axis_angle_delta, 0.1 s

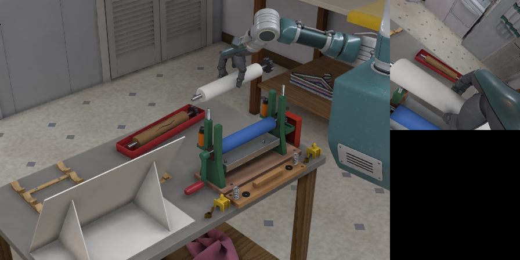R 606 -162 316, 1 1 -100, 100 -4 1, 36, tips 16 21 125, 23 73 126, 7 73 125, -10 43 56, -22 42 51. Base. Camera -455 1076 1116, 60 -61 -51, -72 -70 -1

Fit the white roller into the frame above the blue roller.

position: 0.0 0.1 0.2; gripper: 2.2; thumb: 0.6 5.1 -2.6; index: -0.3 -3.0 -1.0; middle: -0.2 -2.8 -1.3; ring: 0.0 -0.1 0.0; little: 0.1 -0.1 0.1
base: -2.6 -0.8 -3.0
